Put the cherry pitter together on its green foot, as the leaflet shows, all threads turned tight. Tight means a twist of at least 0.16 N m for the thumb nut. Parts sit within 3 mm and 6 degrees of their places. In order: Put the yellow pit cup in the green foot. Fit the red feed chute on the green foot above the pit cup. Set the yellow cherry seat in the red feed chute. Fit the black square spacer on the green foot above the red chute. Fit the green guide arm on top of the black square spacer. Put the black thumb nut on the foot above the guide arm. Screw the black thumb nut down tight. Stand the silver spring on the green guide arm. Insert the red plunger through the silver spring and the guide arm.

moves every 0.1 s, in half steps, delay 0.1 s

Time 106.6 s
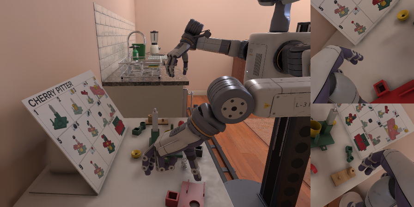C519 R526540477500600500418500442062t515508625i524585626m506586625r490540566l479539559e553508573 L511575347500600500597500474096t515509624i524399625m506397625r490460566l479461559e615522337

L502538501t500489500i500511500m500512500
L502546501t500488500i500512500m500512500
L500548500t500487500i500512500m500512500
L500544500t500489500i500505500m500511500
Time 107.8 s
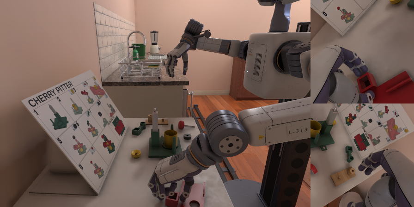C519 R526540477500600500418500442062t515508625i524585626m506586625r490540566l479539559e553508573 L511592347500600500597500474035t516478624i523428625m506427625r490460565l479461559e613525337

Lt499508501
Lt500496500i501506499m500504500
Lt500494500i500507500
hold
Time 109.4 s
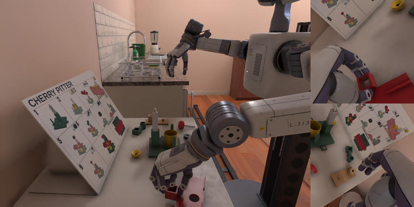C519 R526540477500600500418500442062t515508625i524585626m506586625r490540566l479539559e553508573 L511586349500600501597500475024t514473624i524434626m507433625r490460561l479460555e614524337

L485430581498490499500
L482434589498490499500i498512496r500499497l500499498
L483436592500490500500e465494506
L483436592502488501500e457488508
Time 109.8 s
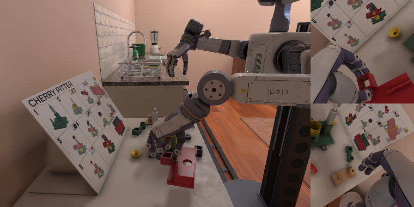C519 R526540477500600500418500442062t515508625i524585626m506586625r490540566l479539559e553508573 L508572365500600500598500482024t515473624i524434626m507433625r490459558l479460553e611523337

L483438592500488500500r500499498l500499498e452488512
L484438594501490498500e440494518
L483438592501490498500
L483438592501490498500t504479494r499499499
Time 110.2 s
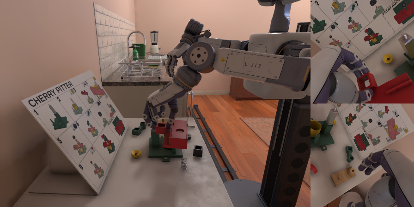C519 R526540477500600500418500442062t515508625i524585626m506586625r490540566l479539559e553508573 L504559384500600500599500490024t515473624i524434625m507433625r490458556l478458551e602521340

L485438593500488500500
L484444590500488500500
L486464584500490500500
L487492571500492500500
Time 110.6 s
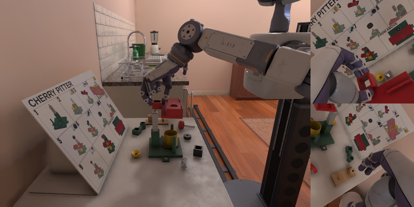C519 R526540477500600500418500442062t515508625i524585626m506586625r490540566l479539559e553508573 L501547403499600500600501498024t516474624i524434625m507434625r490458556l478458551e587519346

L493518541e471500519
L497530512e491504506
L500524500e504504498
hold
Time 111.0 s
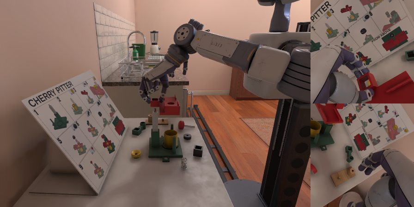C519 R526540477500600500418500442062t515508625i524585626m506586625r490540566l479539559e553508573 L500551410500600500600500501024t516474624i524434625m507434625r490458556l478458551e580518350

hold
hold
L500502500
L501512498499500497500
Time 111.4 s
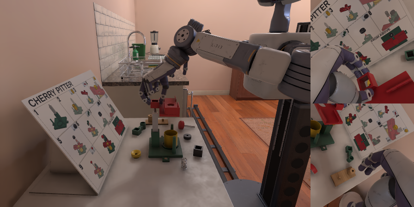C519 R526540477500600500418500442062t515508625i524585626m506586625r490540566l479539559e553508573 L500551410499600500600501501024t516474624i524434625m507434625r490458556l478458551e581519350

L499524497498498496500
L498528499
L498528499
L500532500
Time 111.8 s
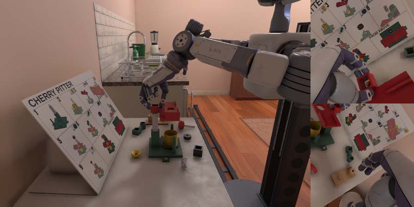C519 R526540477500600500418500442062t515508625i524585626m506586625r490540566l479539559e553508573 L499556410501600500600499501024t516474624i524434625m507434625r490458556l478458551e580520350

L500538500
L500544500501500498500
L500546500
L500546500
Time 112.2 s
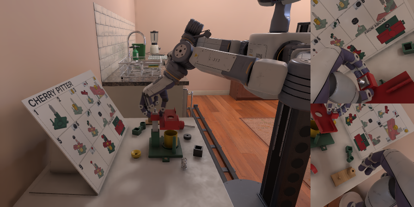C519 R526540477500600500418500442062t515508625i524585626m506586625r490540566l479539559e553508573 L499564410501600500600499501024t516474624i524434625m507434625r490458556l478458551e581523350

L500544500
L500538500
L500528500
hold
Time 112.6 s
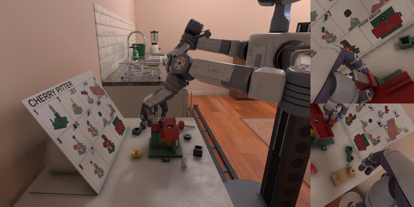C519 R526540477500600500418500442062t515508625i524585626m506586625r490540566l479539559e553508573 L499572410501600500600499501024t516474624i524434625m507434625r490458556l478458551e581526350

hold
L500500500
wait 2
Lt501489497i499506498m499504498
Lt499500500i500501500m500501500
Lt500502500i500498500m500498500
Lt500504500i500496500m500496500
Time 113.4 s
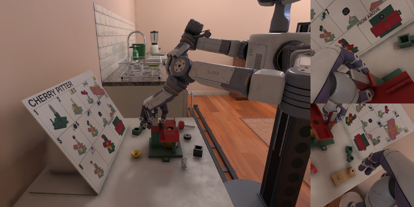C519 R526540477500600500418500442062t515508625i524585626m506586625r490540566l479539559e553508573 L499573410501600500600499501026t516475624i524434625m506433625r490458556l478458551e581527350

Lt500507500i500491500m500491500r500501502l500501501
Lt500507500r501503503l501503503
Lt500504500m500495500r500501506l501502505
Lm500499500r500501504l500501503
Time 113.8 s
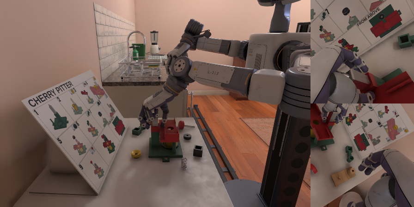C519 R526540477500600500418500442062t515508625i524585626m506586625r490540566l479539559e553508573 L499573410502600500600498501040t515481625i524426626m506426625r490459557l478460552e581527350

Lr500500503l500500502
Lr500500502l500500502
L500490500r500500502
L500474500r500500502e497482501
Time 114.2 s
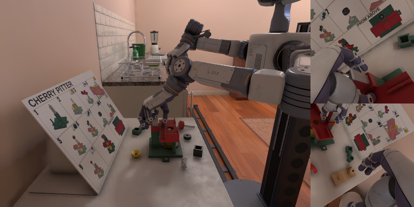C519 R526540477500600500418500442062t515508625i524585626m506586625r490540566l479539559e553508573 L499573410502600500600498501043t515482624i524424626m506425625r490460562l478461556e581527350

L500458500r500500502l501500502
L502446501r500500502
L500446500r500500502
L500454500l500500501
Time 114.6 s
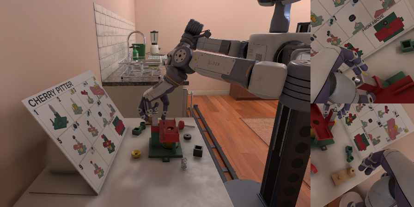C519 R526540477500600500418500442062t515508625i524585626m506586625r490540566l479539559e553508573 L500564410501600500600499501043t515482624i524424626m506425625r490460565l479461558e581523350

L500472500l500500501
hold
L500498500
hold
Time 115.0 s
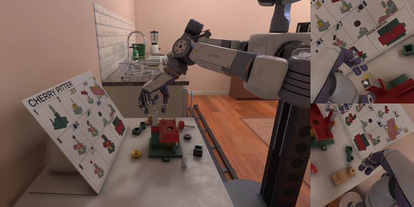C519 R526540477500600500418500442062t515508625i524585626m506586625r490540566l479539559e553508573 L500559410501600500600499501043t515482624i524424626m506425625r490460566l479461559e581521350

hold
Li499499500m500501500
Lt500507501i498491501m499509497
Lt499517501i495480501m498524480
Lt500526499i495474499m499530459
Lt500523498i494479497m501522458
Lt500515497i495489497m501508474
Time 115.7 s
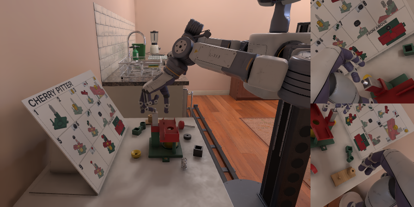C519 R526540477500600500418500442062t515508625i524585626m506586625r490540566l479539559e553508573 L500559410502600500600498501055t515497626i520405627m505449605r490460566l479461559e581521350

Lm501502490
Lm500500495
Lm500500495
L493502496497504501500t500484502i500511502
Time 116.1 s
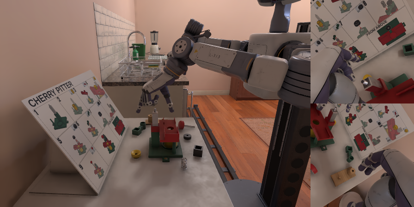C519 R526540477500600500418500442062t515508625i524585626m506586625r490540566l479539559e553508573 L500559410502600500600498501071t515512623i515394624m506457578r490460566l479461559e581521350

L481508485492508502500t500482502
L464516474486514503500i500513501
L449524462483522503500t500489500i500511500
L441532454481526504500t500496500i500510500
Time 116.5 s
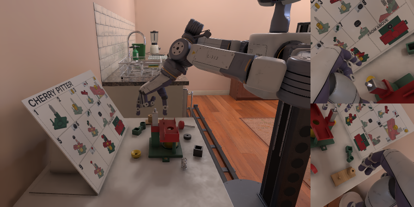C519 R526540477500600500418500442062t515508625i524585626m506586625r490540566l479539559e553508573 L496561407500600495600499496049t515496625i515406626m506457574r490460566l479461559e580522351

L441540454478526505500t500494500i500509500
L452552464481520504500i500504500
L473562480489512502500i500503500
L489566491t500501500i500501500e498518503
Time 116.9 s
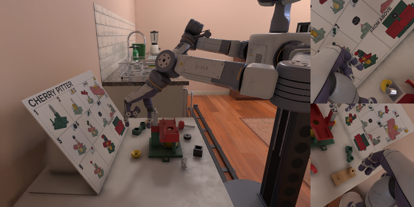C519 R526540477500600500418500442062t515508625i524585626m506586625r490540566l479539559e553508573 L484569398496598481598499479037t515489625i515417626m506457574r490460566l479461559e577524353

L499566497t500496499i500507499m500500499r500500499l500500499e502518501
L500560500t500499500i500501500m500499500r500500501l501500500e502518501
L502552501t500492499i500507499m500500499r500500499l500500499e502518501
L500536500t500501500i500497500m500500501r500500501l500500501
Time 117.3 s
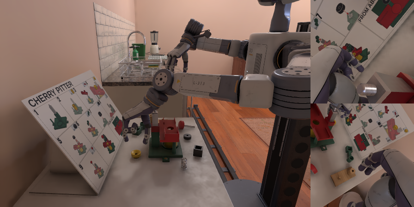C519 R526540477500600500418500442062t515508625i524585626m506586625r490540566l479539559e553508573 L483582396496598480597500477032t515487624i515422625m506457574r490460565l479461559e577528353

hold
hold
hold
hold
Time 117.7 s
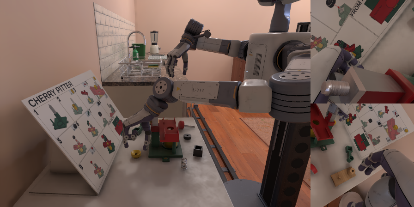C519 R526540477500600500418500442062t515508625i524585626m506586625r490540566l479539559e553508573 L483587396495598480597500477034t515487624i515419625m506457574r490460566l478461560e577530354

L500512500t500499500i500501500
L498526499t500493500i500506500m500500499r500500499l500500499
L500530500t500497500i500504500m501500500l501500500
L500524500t500492499i500508499m500500499l500500499
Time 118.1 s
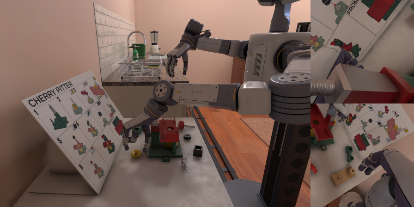C519 R526540477500600500418500442062t515508625i524585626m506586625r490540566l479539559e553508573 L483590396495598480597500477029t515484624i515422625m506457574r490460566l478461559e577531354

L500514500t500501500i500499500m500500501l501500500
Lt500501500
Li500497501r500500501
L500500500
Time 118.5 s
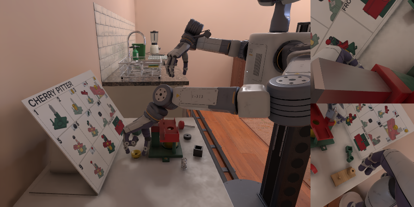C519 R526540477500600500418500442062t515508625i524585626m506586625r490540566l479539559e553508573 L483593396495598480597500477028t515483624i515423625m506457575r490460566l479461559e576532354

hold
Lt500495500i500505500
hold
Lt500495500i500506500
Lt500496500i500506500
Lt500496500i500506500
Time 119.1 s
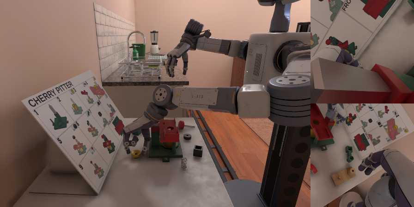C519 R526540477500600500418500442062t515508625i524585626m506586625r490540566l479539559e553508573 L483593396495598480597500477022t515479624i515427626m506457575r490460566l479461559e576532354

Li500506500
Lt500499500
Lt501493499i501509498m500500498r500500499
Lt501484496i502516495m500500497r500500497l500500498
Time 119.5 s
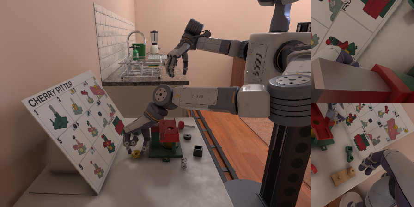C519 R526540477500600500418500442062t515508625i524585626m506586625r490540566l479539559e553508573 L483593396495598480597500477018t515477625i515432626m506457575r490460566l479461559e576532354

Lt502476493i503522492m500500497l500500497
L500488500m500500497r500500497
L500468500t502476493i503522492m500500497r500500497l501500497
L500440500m500500497r500500497
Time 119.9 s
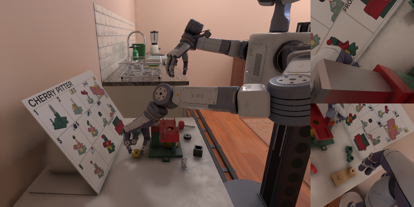C519 R526540477500600500418500442062t515508625i524585626m506586625r490540566l479539559e553508573 L483591396495598480597500477015t515476624i515434625m506457571r490460563l479461557e576532354

L500416500m500500497r500500497l501499498
L502400501m500500497r500500497l500500498e502460494
L505394503499502502500e501458496
L516398508496504502500m500500497r500499497l500500498e504458493
